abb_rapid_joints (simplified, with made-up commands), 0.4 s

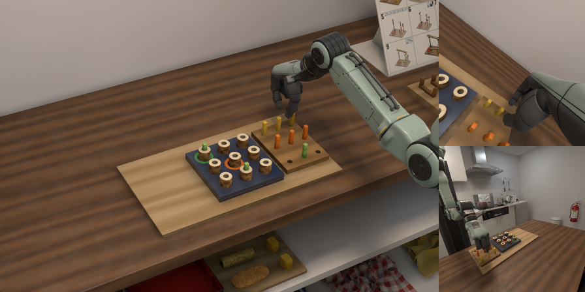R joints -5 10 100 -4 -73 7, 645 56 96, 0 0 -100, 100 -3 0, 11, tips 20 35 148, 21 78 150, 7 52 90, -13 48 79. Torso joints 744. Camera -551 975 1174, 66 -41 -63, -50 -87 3
MoveAbsJ [-5.1,10.3,99.7,-4.0,-73.1,6.6], v10, fine, tool0;
g_MoveTo 10.9;
Set_thumb [19.5,34.9,148.4];
Set_index [20.8,77.6,150.5];
Set_middle [7.5,52.1,89.8];
Set_ring [-13.1,48.2,79.2];
Set_torso [743.9];

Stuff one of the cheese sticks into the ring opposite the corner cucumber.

MoveAbsJ [-0.9,10.0,99.0,-1.2,-72.0,2.2], v100, fine, tool0;
g_MoveTo 10.6;
Set_thumb [19.5,34.8,148.3];
Set_index [20.7,77.2,150.5];
Set_middle [7.4,52.2,90.0];
Set_ring [-13.1,48.5,78.7];
